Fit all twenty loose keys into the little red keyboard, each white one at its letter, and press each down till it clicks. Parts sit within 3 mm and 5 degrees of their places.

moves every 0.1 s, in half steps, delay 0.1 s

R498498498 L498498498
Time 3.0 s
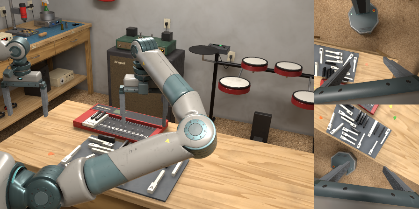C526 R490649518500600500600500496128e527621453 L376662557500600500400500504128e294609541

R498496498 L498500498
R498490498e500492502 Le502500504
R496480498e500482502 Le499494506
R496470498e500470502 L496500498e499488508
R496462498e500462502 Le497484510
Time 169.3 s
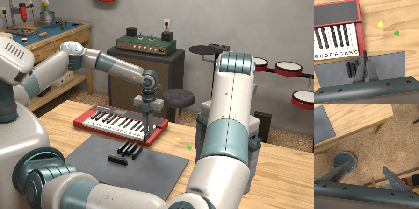C526 R538628419500600500562500422128e513600349 L492707602500600500592500460011e409616606

L407500612
L409498614
L409498614
L407498614502502502500
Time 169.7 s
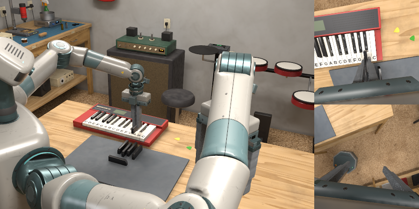C526 R538628419500600500562500422128e513600349 L477707619501600500591499459011e395617612

L407498612
L409500610
L416502603500502500500e447510511
L425506591e457510508
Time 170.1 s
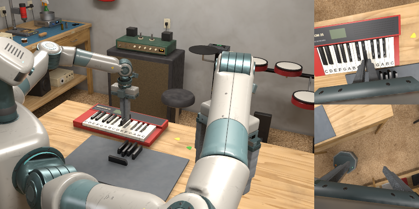C526 R538628420500600500562500422128e513600349 L463707637500600500591500458011e382620615

L441512571e473516507
L457516550e482516504
L475520528
L487518513
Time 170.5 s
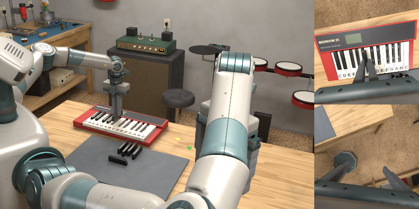C526 R538628420500600500562500422128e513600349 L452709649500600499591500458011e376622616

L496512504
hold
hold
hold
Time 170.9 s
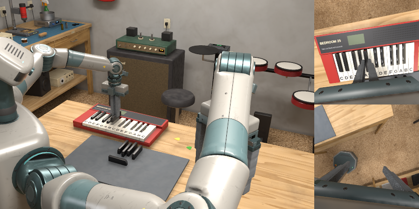C526 R538628420500600500562500422128e513600349 L451711651500600500591500458011e376623616

L498506500
L498514500
L498522500
L498524500
L498524500
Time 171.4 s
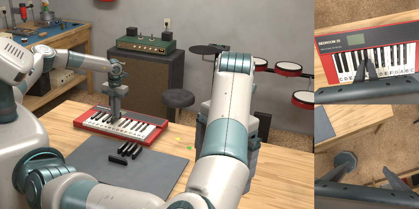C526 R538628420500600500562500422128e513600349 L451713651500600500591500458011e376624616

L498526498
L498528498
L498528498
L498526500
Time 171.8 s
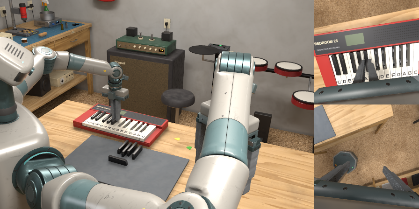C526 R538628420500600500562500422128e513600349 L451717651500600500591500457011e377626617

L498524500
hold
L498522500
L496508500
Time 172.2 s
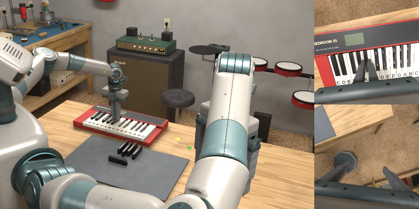C526 R538628419500600500563500422128e513600349 L451718651500600500591500458011e377627617

L496494500
L496492500
hold
hold
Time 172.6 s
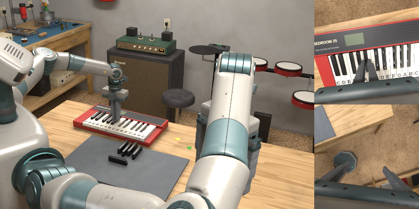C526 R538628420500600500562500422128e513600349 L451718651500600500591500458011e377626617

hold
hold
hold
L498492500500500500510
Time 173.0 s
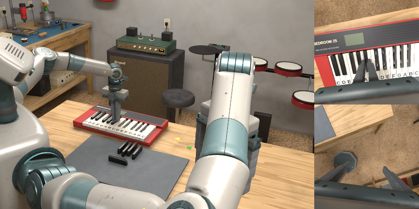C526 R538628420500600500562500422128e513600349 L451718651500600500591500458011e376626617

L498492500500500500505
hold
hold
L498486498
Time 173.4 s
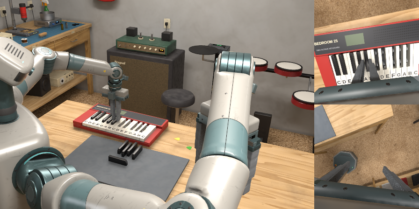C526 R538628420500600500562500422128e513600349 L451717651500600500591500458016e376626617

L498462498
L499450492500504500508
L500458478500512500500
L503478452500526500500
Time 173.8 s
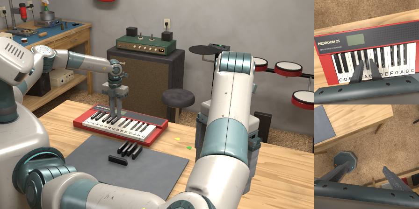C526 R538628420500600500562500422128e513600349 L451712651500600500590500457024e376624617

L505492422500544500500
L508496394500560500500e488484499
L510498374500574500500e492480497
L511498360500580500500e498484498
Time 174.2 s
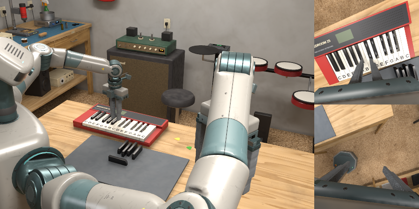C526 R538628420500600500562500422128e513600349 L453711639500600500577500437024e373622616

L512498356498584500500e504490498
L512498354498584500500e514492497
L512498354498584500500e522492496
L512498354498584500500e537492493
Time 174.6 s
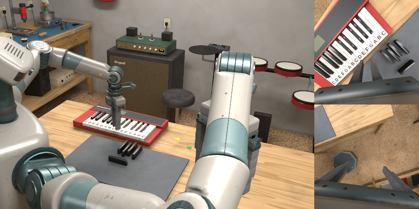C526 R538628420500600500562500422128e513600349 L455710617500600501542501409024e373619616

L512498354498586500500e543492492
L512498354498586500500e551494491
L512498354498584500500e559492488
L511500360498576500500
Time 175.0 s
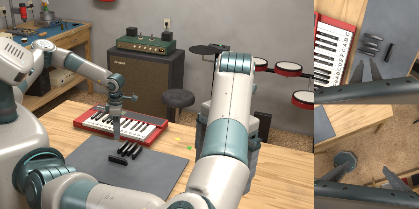C526 R538628420500600500562500422128e513600349 L458710594500600501496501400024e378617615

L508504372498562500500
L506512394498544500500
L504518420498528500500
L503522448498516500500
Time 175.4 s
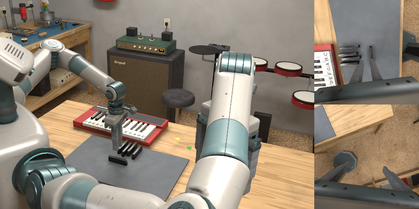C526 R538628419500600500562500422128e513600349 L460711574500600501463501407024e388616613

L500522474
L499516490
L496510498500500500500
hold
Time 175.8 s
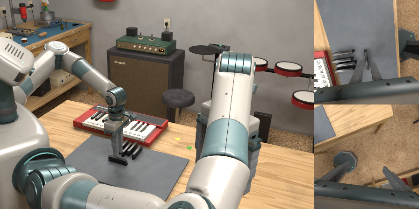C526 R538628420500600500562500422128e513600349 L461715570500600500459500409024e393618612

hold
hold
L496510500
L496520500
L496530500
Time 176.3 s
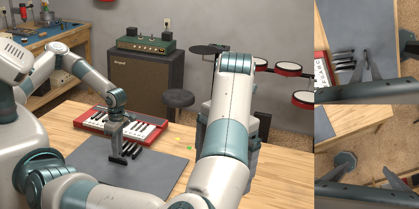C526 R538628419500600500562500422128e513600349 L461716569500600500459500409024e393619612

L498530500e508514501
L498526500
L498518500
hold
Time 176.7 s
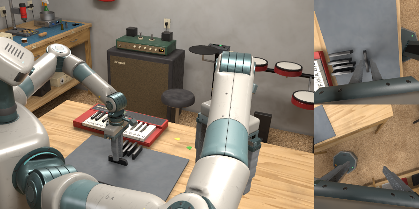C526 R538628420500600500562500422128e513600349 L461721569500600500459500409024e394621612

L498504502
L498502502
L498500500500500500476
L498500500
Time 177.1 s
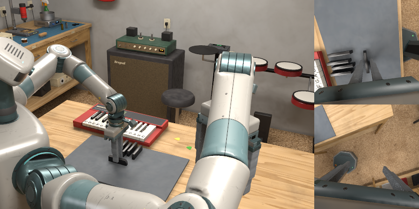C526 R538628419500600500562500422128e513600349 L461722569500600500459500409022e394622612

hold
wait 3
L496466500
L496436502500502500500
L497418514500508500500
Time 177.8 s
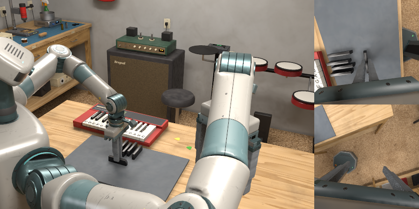C526 R538628419500600500562500422128e513600349 L461721569500600500459500409011e395622612

L495426528500518500500
L498444558500536500500e461474506
L500460586500554500500
L499476612500568500500
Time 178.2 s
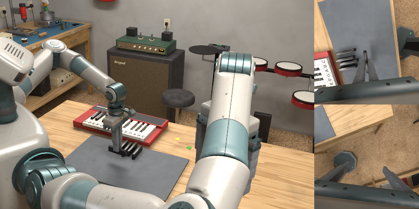C526 R538628419500600500562500422128e513600349 L461710573500600500451500413011e390616613

L498488626500578500500
L499496635500582500500
L499498637502586500500
L499498637502586500500e473518507
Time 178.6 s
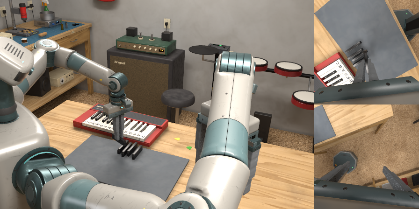C526 R538628420500600500562500422128e513600349 L461707591500600499422500438011e381617615

L499498637502588498500e479518506
L499498637502588498500e487518505
L499500637502588498500e498522504
L499500637502586498500e510522503
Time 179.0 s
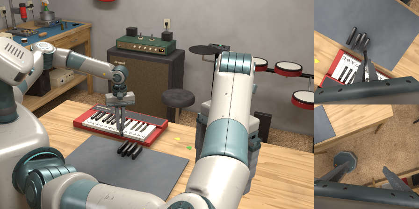C526 R538628420500600500562500422128e513600349 L461707613500600499402500481011e377621616

L499500635502584500500e518520500
L500500627502572500500
L502506611502556500500
L500512586502538498500
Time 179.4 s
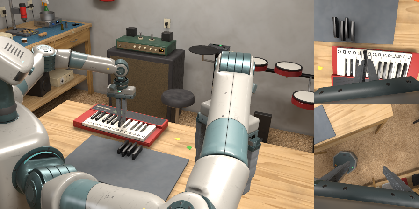C526 R538628420500600500562500422128e513600349 L460707634500600499403500526011e378624616

L500518560502522498500
L499518536504512498500
L498516516
L500512504502502500500
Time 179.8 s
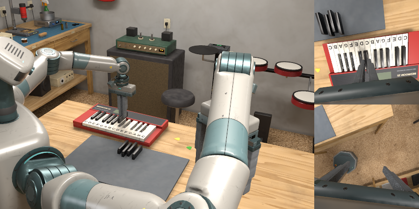C526 R538628420500600500562500422128e513600349 L460709646500600499409501542011e382627616

hold
hold
hold
hold
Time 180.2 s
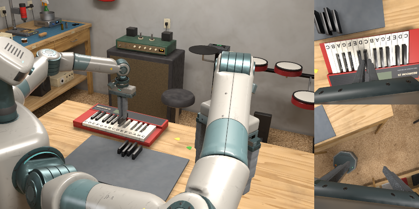C526 R538628420500600500562500422128e513600349 L461711647500600500409500542011e382628616

L498506500
L498514500
L498520500
L498524500
L498524500
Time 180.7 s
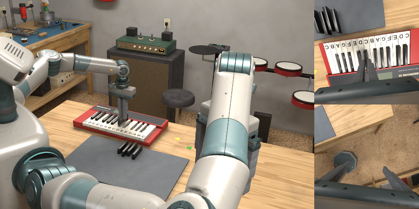C526 R538628420500600500562500422128e513600349 L461713647500600500409500542011e382629616

L498526500
L498528500
L498528500
L498526500
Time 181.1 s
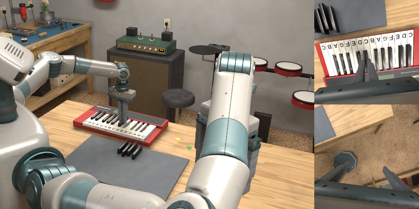C526 R538628420500600500562500422128e513600349 L461717647500600500409500542011e383631616

L496524500
L496524500
L496522500
L496508500
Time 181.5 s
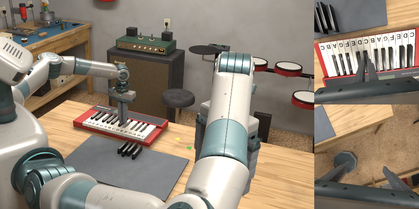C526 R538628419500600500563500422128e513600349 L461718647501600500409500542011e383632616

L496494500
L496490500
hold
hold
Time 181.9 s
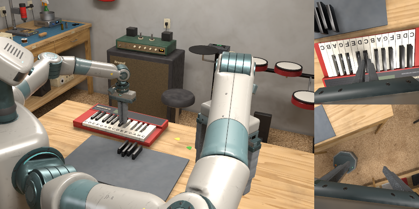C526 R538628420500600500562500422128e513600349 L461718647500600500409500542011e383632616

hold
hold
hold
L498490498500500500510
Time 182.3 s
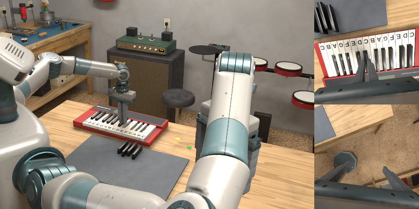C526 R538628420500600500562500422128e513600349 L461718647500600500409500542011e383631616

L498490498500500500505
hold
hold
L498488500
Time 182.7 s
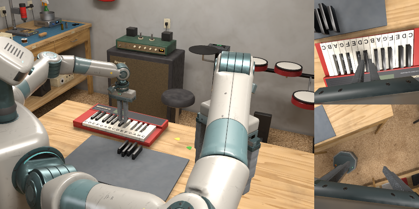C526 R538628419500600500562500422128e513600349 L461717647500600500409500542016e382631616

L498464500
L498450496500496500506
L499460490500486500500e504474496
L502478478500470500500e504480496
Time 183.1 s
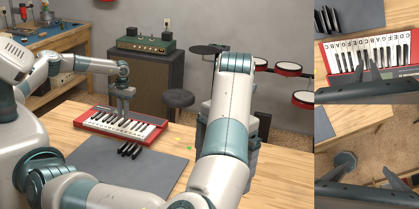C526 R538628420500600500562500422128e513600349 L461712647500600500409500541022e382629616

L509492467500448500500
L514496453498430500500
L517498443498414500500
L518498437498406500500
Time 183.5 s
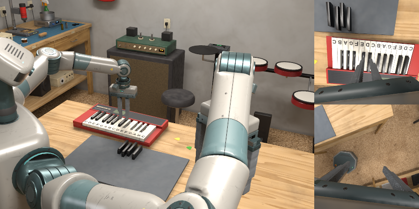C526 R538628420500600500562500422128e513600349 L463710642500600500401500515022e382626616

L516498435500402500500
L516498435500402500500
L516498435500400500500e521482494
L518498435498400500500
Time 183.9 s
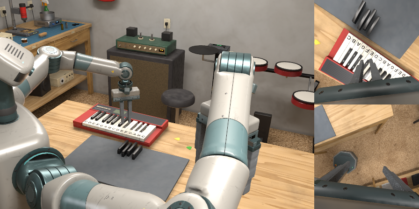C526 R538628420500600500562500422128e513600349 L466710632500600500407500463022e384624615

L518498435498400500500
L518498435498400500500
L518500435500400500500
L518498437500400500500
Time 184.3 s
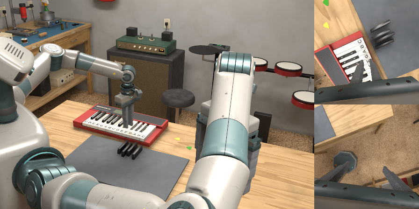C526 R538628420500600500562500422128e513600349 L469710622500600500440500420022e386622614

L518498435500400500500e529480489
L516498435500402500500
L516498435500402500500
L516498435500402500500
